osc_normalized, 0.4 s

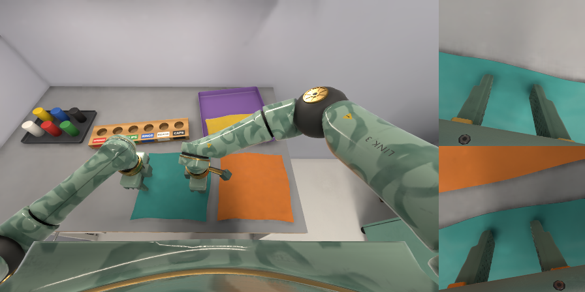R 342 61 818, 1 0 -100, -100 5 -1, 44. L 351 262 818, 1 0 -100, 100 -5 1, 44. Base. Head 0 57. Camera 117 0 1419, 54 0 -84, 0 -100 0

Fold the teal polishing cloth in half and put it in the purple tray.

[-0.001, -0.003, -0.036, 0.000, 0.000, 0.000, 0.21, 0.001, 0.000, -0.035, -0.006, 0.001, -0.001, 0.24, 0.000, 0.000, 0.000, 0.000, 0.000]
